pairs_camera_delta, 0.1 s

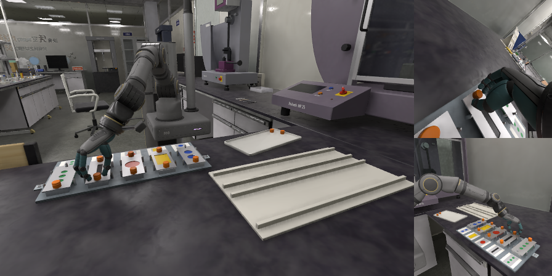R -282 92 547, -3 96 27, -74 16 -65, 24, tips 13 21 104, 18 58 105, 4 57 105. Base. Camera 1112, -1 -94 -35

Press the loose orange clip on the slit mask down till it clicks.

position x=+1 y=-7 z=-3 grip=+1 thumb thumb_x=+0 thumb_y=+0 thumb_z=+0 index index_x=+0 index_y=+0 index_z=+0 middle middle_x=+0 middle_y=+1 middle_z=+0 | base forward=+0 left=+0 turn_left=+0.0
